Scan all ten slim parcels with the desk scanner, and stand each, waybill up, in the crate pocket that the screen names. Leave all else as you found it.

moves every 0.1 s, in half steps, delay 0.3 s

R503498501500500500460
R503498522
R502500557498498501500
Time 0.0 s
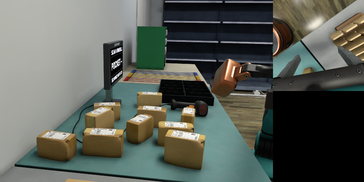C515 R577561359500600500452500412110

R498500595498496501500
R497498622498494501500
R496500635498494501500
R498502638498494501500
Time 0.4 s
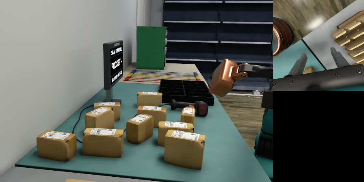C515 R576561363500600500452500412070

R497502641498494501500
R496502639498494501500
R496502639498494501500
R496502639498494501500
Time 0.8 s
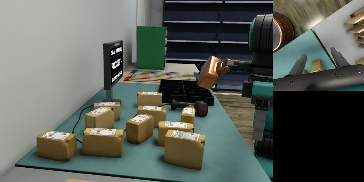C515 R575561385500600498455498411070

R497502641498492501500
R497502641
R496502639498494501500
R496502639498494501500
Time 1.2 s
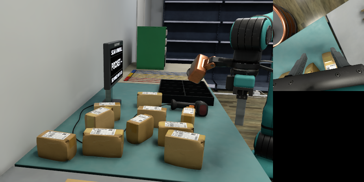C515 R574562408500600497459497409070

R496502639498494501500
R496502639498494501500
R496502639498494501500
R496502639498494501500
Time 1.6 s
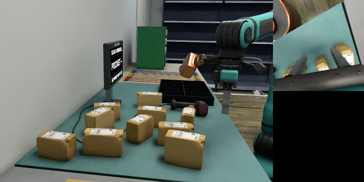C515 R573563432500600495462495408070

R497502641501494502500
R497502641501492502500
R496502639499492503500
R496502639498494501500
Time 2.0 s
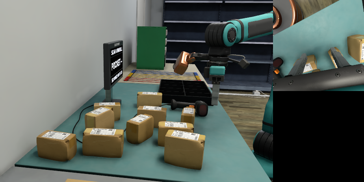C515 R572564455500600493466494406070

R496502639498494501500
R496502639498494501500
R496502642500494500500
R496502642500494500500
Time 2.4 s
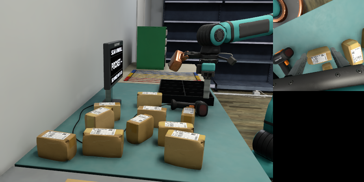C515 R571565478500600492469493405070

R495504640500494500500
R496508639499494503500
R496514632499494503500
R496520625501494502500
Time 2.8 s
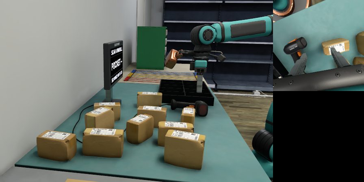C515 R570565501500600491473491404070

R498530602500496500500
R498540576
R498536544500498500500
R500522522
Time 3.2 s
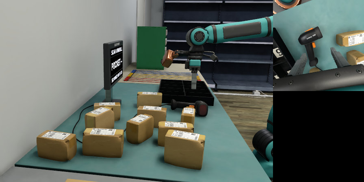C515 R569568520500599489476490403070

hold
hold
hold
hold
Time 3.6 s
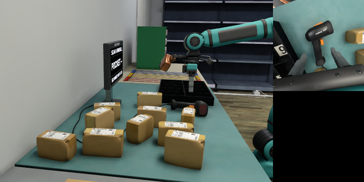C515 R568574530500599489477489403070

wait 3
R503496498
hold
hold
R503498501
hold
R503498501500500500494
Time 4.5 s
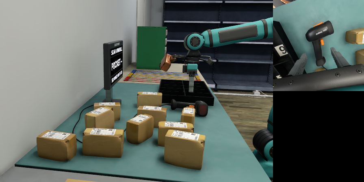C515 R569574530500599489477490403070

R502514499
R501540494500502500500
R502568492
R502584489501504502500
R505588489501504502500
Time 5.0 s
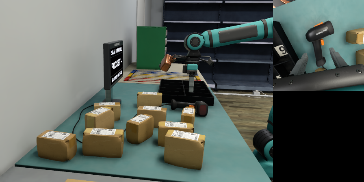C515 R569575530500599489477490403064

R505580489500504500500
R504568492500504500500
R501552494
R502534496
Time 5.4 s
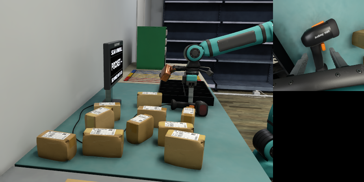C515 R569588529500599490475490404064

R501516497
hold
R503500501500502500493
hold
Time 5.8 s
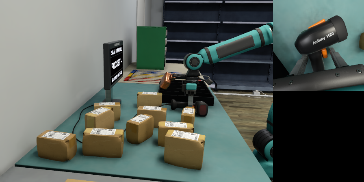C515 R569597528500599490474490404064

R503498501500500500493
hold
R502498499500500500493
hold
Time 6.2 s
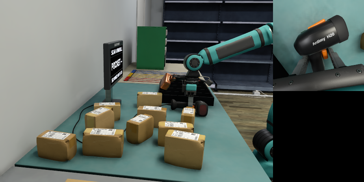C515 R569598528500599490473490404050

R502498499500500500493
hold
R503498501500500500493
hold
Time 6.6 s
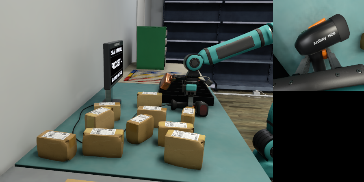C515 R569598528500599490473490404045

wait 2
R502492499
R502464499
R498428497501500502500
R491394487509500506500
R481378472516500509500
R470382451526500514500
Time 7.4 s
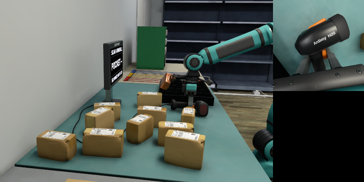C515 R569597528500599490473490404045

R460392436534500518500
R452408424540500521500
R447420420542498523500
R446432418542498523500
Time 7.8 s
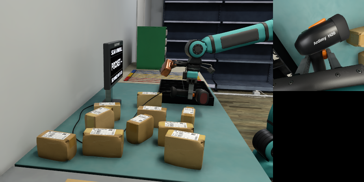C515 R566579524496600497474496404045

R449440419543500524500
R449446419543500524500
R449450419543500524500
R447452417542500523500
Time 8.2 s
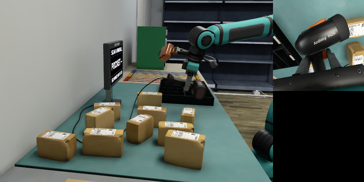C515 R558565511483596521473516405045

R450452418542500523500
R450450418544500523500
R451448419544500523500
R452450421543500522500
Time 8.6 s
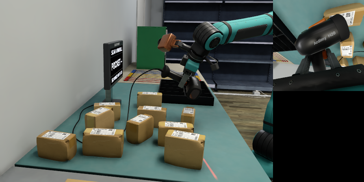C515 R549557498471585544470535411045

R455452424540500521500
R461458434534498518500
R470466448527498516500
R483476468517500511500
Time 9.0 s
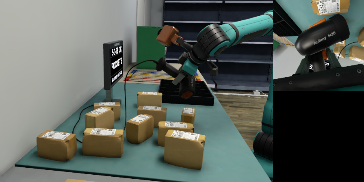C515 R541550486462569561465550421045

hold
R499494496
hold
hold
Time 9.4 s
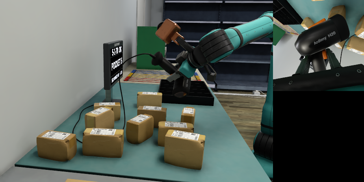C515 R534543474454551573459561432045

hold
R506482470504496502509
R511466437509490506500
R514450405513486508509
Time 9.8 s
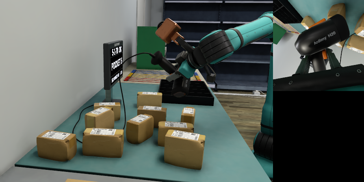C515 R534543474454550573458561433045

R516444391515486512500
R516442391514486510500
R516448394514486510500
R514454409513488508500
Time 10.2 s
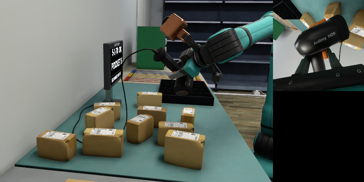C515 R535539466450546573460563433047

R512462427510490508500
R508474454
hold
hold
